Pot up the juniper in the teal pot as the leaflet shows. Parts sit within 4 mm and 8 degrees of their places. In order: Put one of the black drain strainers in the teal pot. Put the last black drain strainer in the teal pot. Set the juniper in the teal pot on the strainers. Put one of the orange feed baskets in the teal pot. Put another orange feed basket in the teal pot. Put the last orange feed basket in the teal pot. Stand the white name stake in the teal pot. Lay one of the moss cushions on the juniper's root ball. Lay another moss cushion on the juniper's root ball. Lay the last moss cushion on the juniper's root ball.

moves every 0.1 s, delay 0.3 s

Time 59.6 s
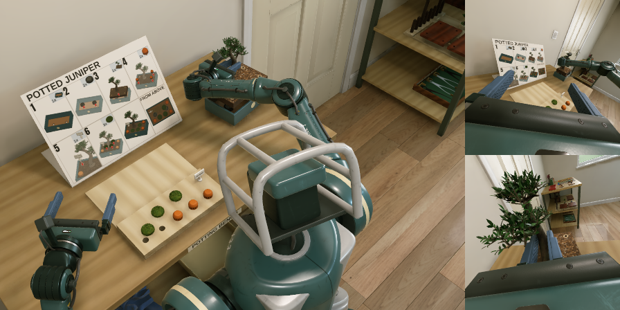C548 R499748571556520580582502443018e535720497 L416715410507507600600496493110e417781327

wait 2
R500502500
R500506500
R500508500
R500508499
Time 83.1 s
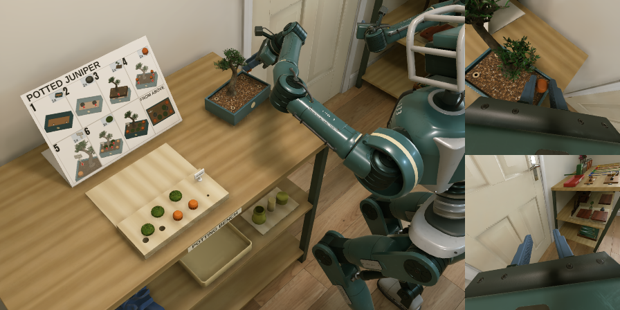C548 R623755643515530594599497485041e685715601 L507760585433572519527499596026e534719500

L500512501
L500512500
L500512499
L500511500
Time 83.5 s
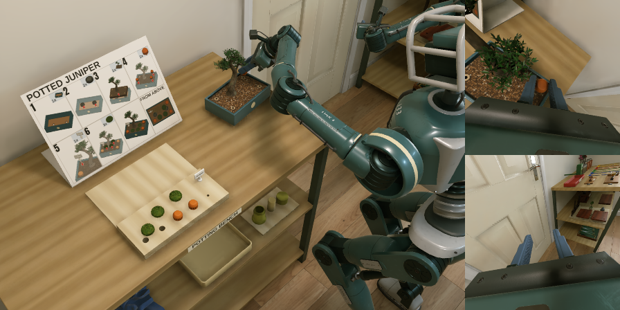C548 R623755643515530594599497485041e685715601 L504765586434572520527498596026e534722501

L500507500
hold
hold
hold
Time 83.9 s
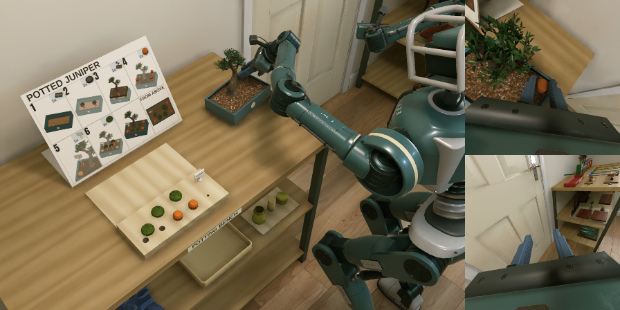C548 R623755643515530594599497485041e685715601 L504770586434572520527498596026e534724501

hold
L500500500499500500510
hold
L500500500500500500500
hold
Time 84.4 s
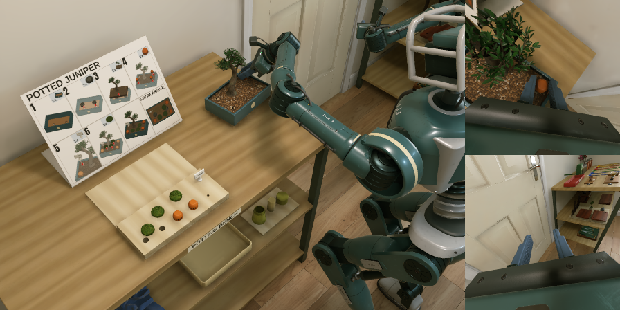C548 R623755643515530594599497485041e685715601 L504770586434572519527499596030e534724501

hold
hold
L501492500
L504483497500500500508
L508479488500501500500
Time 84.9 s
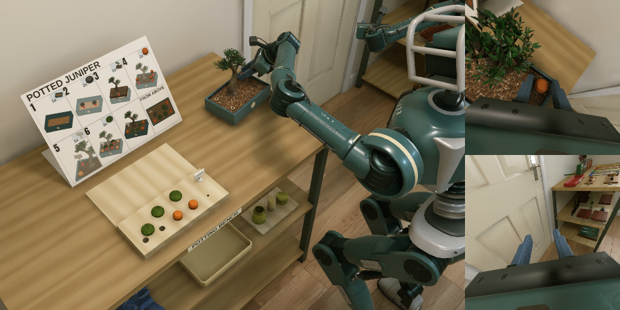C548 R623755643515530594599497485041e685715601 L504770586434572519527499596036e534724501

L510482478500502499500
L509484465500504499500
L508486455499505499500
L503490447499505499500
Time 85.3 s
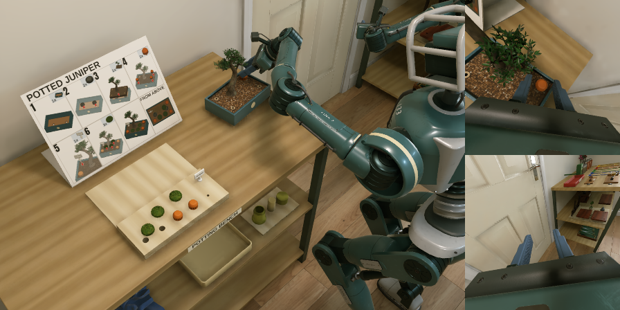C548 R623755643515530594599497485041e685715601 L506764583434572520528499596044e531719496

L498494446499505499500e478491447
L493498446499504499500e481495445
L490501447499504499500e484500444
L488503447499504499500
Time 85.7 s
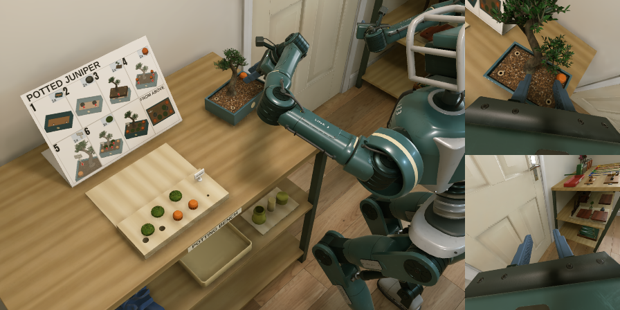C548 R623755643515530594599497485041e685715601 L509758564436573525535499594044e521714476

L486503447500504500500
L484503448500504500500
L483503449499504499500
L483503450499504499500
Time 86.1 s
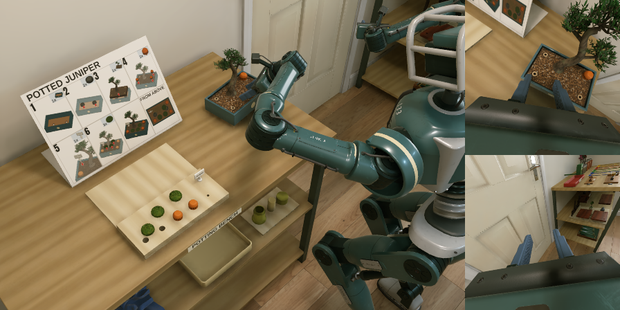C548 R623755643515530594599497485041e685715601 L505758542438573528541499591044e515716452

L482503450499504500500
L481504450500503500500
L481504450500503500500
L481503450500504500500
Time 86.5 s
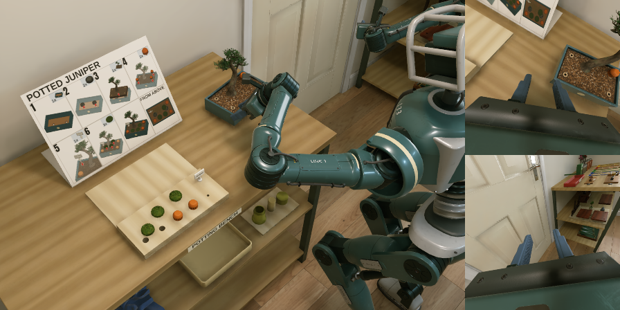C548 R623755643515530594599497485041e685715601 L497759521440573532546499589044e517723426

L480503450499504500500
L480503450499504500500
L479503450500504500500
L479503451500504500500e533527468
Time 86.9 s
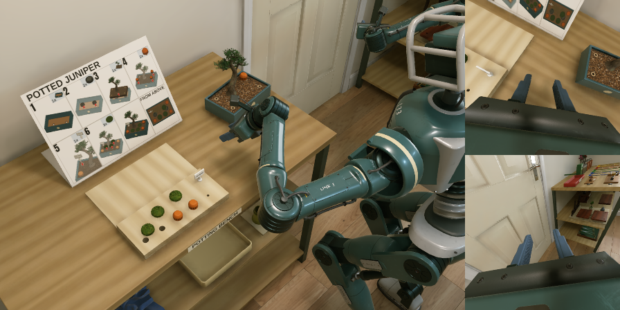C548 R623755643515530594599497485041e685715601 L489760499441573535551499586044e527734403

L479504451500505500500e532525473
L480505452500505500500e531523477
L480507450499505501500e529519482
L481508453499505501500
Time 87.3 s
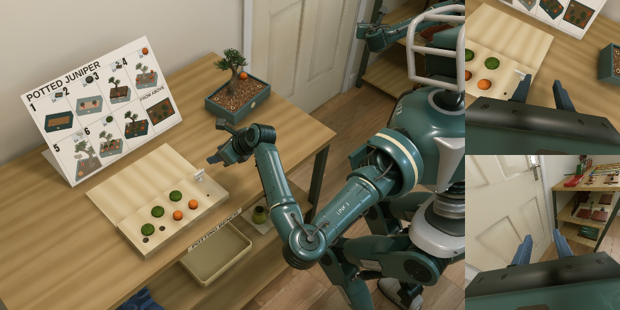C548 R623755643515530594599497485041e685715601 L481762479443573539556499583044e541744389

L483511458500505501500
L487511468500505500500
L491509478
L496505489500502501500
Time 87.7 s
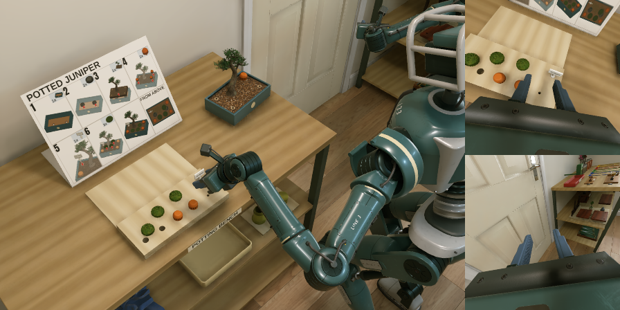C548 R623755643515530594599497485041e685715601 L473765458446572543562500578044e552751383

hold
L500500500
hold
hold
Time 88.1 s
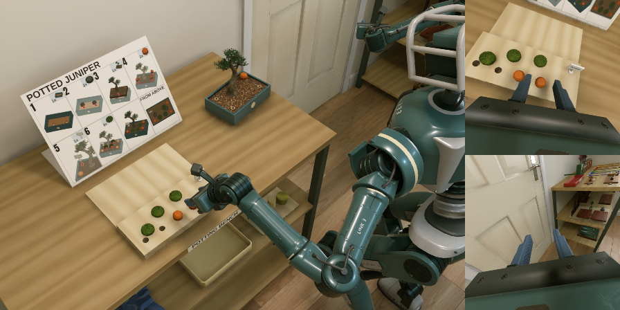C548 R623755643515530594599497485041e685715601 L470768450447572546566500575044e555752382

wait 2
L496505504499500499500
L492510508e491498504
L492514508e492499504
L495515505e497501502
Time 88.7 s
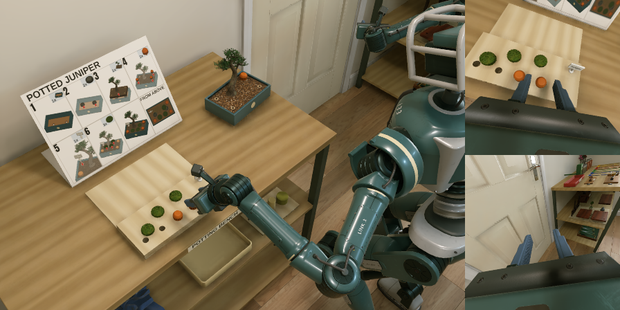C548 R623755643515530594599497485041e685715601 L470768451447572546566500575044e554751382

L498516502
L500514501
L500509500
hold
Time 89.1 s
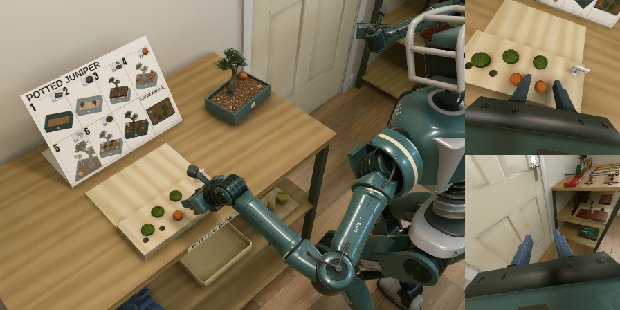C548 R623755643515530594599497485041e685715601 L467774453448573545566500575044e553751383

hold
L500500500500500500480
hold
hold
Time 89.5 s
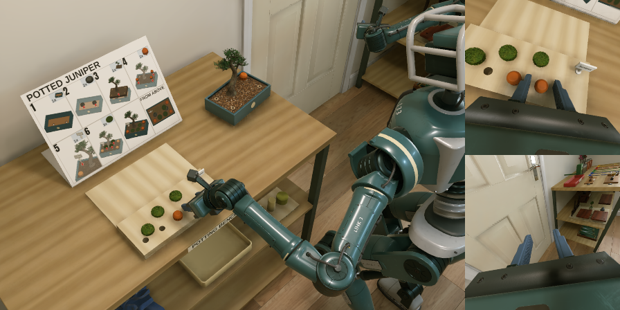C548 R623755643515530594599497485041e685715601 L467777454448572545566500575044e553751383

hold
L500500500500500500496
hold
hold
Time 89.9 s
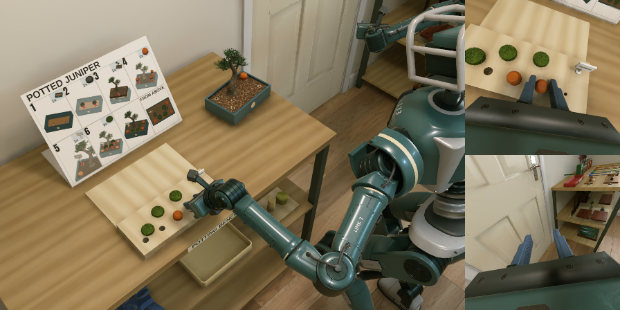C548 R623755643515530594599497485041e685715601 L467777454448572545566500575026e553751383

L500490500
L501480501
L503473508
L507472516500499500500
L512473529e485494508
L517477540
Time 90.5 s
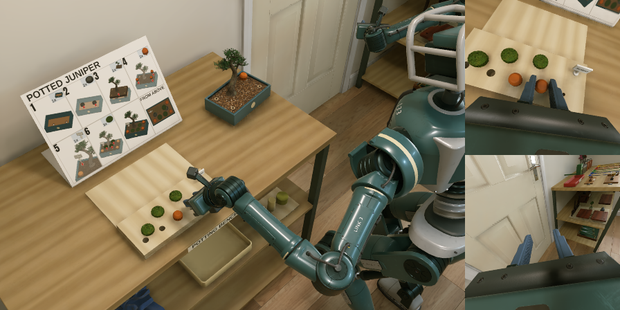C548 R623755643515530594599497485041e685715601 L467771454448572545566500575026e551750383

L520484547
L522490548501500500500
L523494549
L523496549
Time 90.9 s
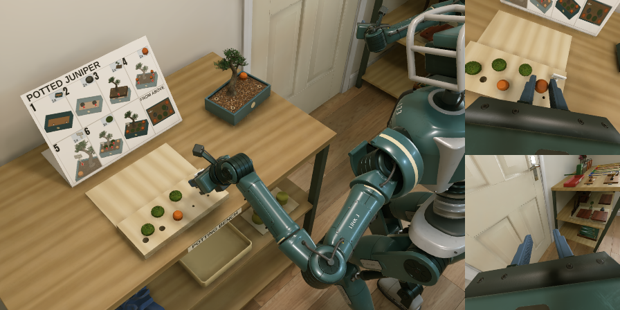C548 R623755643515530594599497485041e685715601 L474760470447573544565500576026e544746388

L523499549
L524499549
L525500549
L524500548
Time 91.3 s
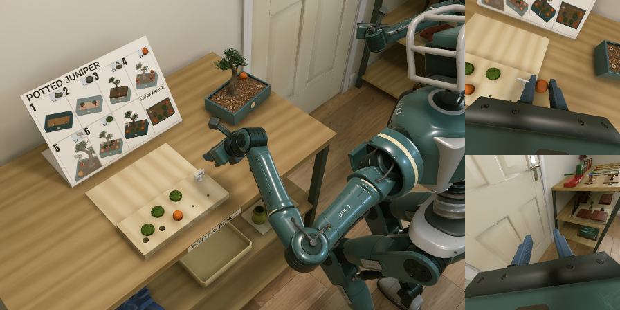C548 R623755643515530594599497485041e685715601 L482759488447572545565500576026e534738396

L524500548e477476541
L524500547e479477546
L524498547501499500500e482477549
L525500548e485479552
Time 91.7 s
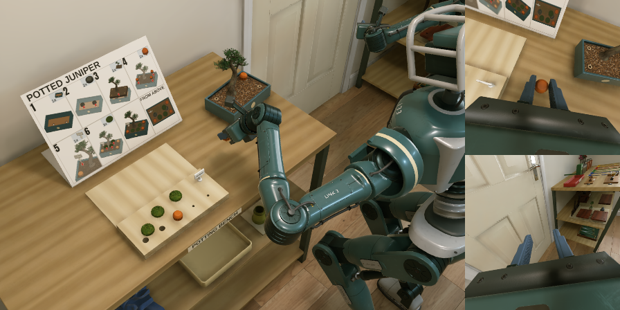C548 R623755643515530594599497485041e685715601 L492759508448572545565500576026e523729412

L526499548
L526499547
L526498547
L525497548e502485556
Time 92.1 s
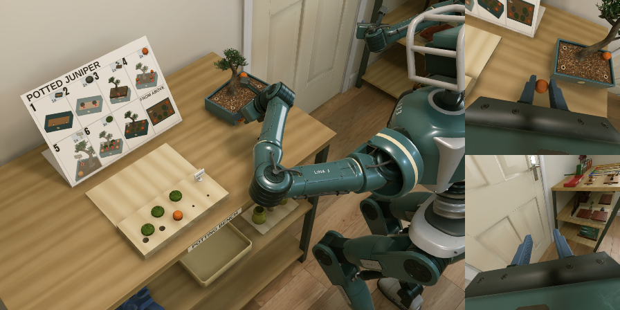C548 R623756643515530594599497485041e685715601 L504759531447572545564499577026e516720433

L524498548500499500500
L523498548
L521502547
L517503544501500500500
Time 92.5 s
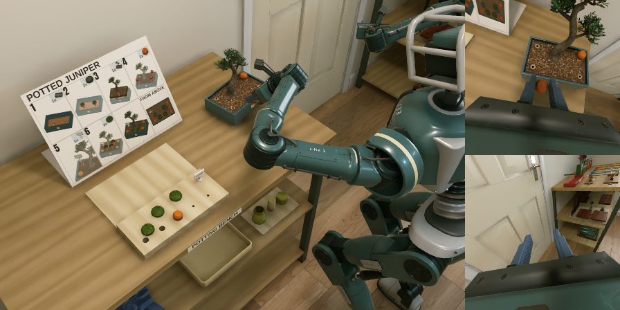C548 R623755643515530594599497485041e685715601 L513758549447572545564499577026e516714457

L511505534e511500533
L506505523e509499522
L503503511
L501501504
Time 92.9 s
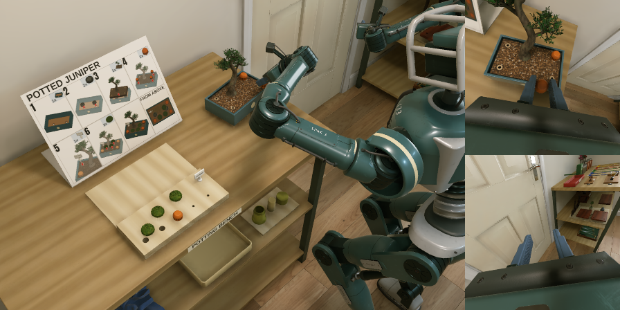C548 R623755643515530594599497485041e685715601 L521759568447573544563499578026e521714476

hold
hold
hold
hold
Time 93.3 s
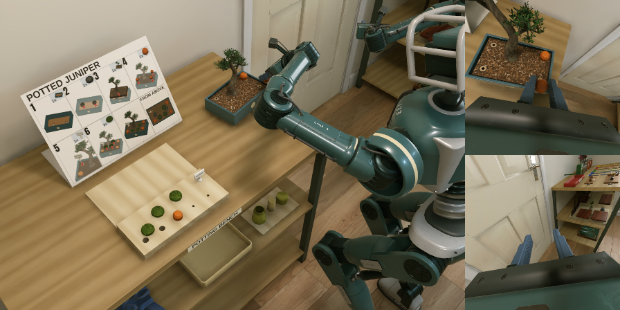C548 R623755643515530594599497485041e685715601 L523760572447572545563498578026e522714479

hold
L494503505
L489505509
L489509509500500501500
L492511506
L496513503
L499514501
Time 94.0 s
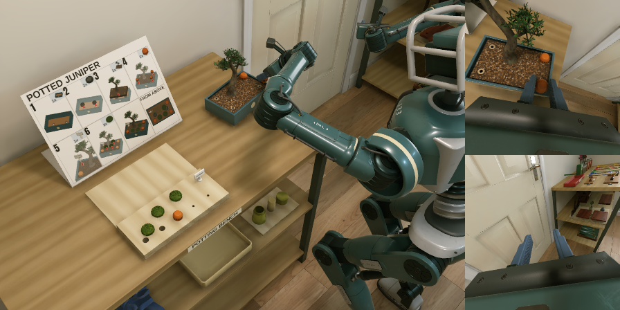C548 R623755643515530594599497485041e685715601 L520761574447572544563498578026e522715480

L500514500
L500513500
L500508500
hold
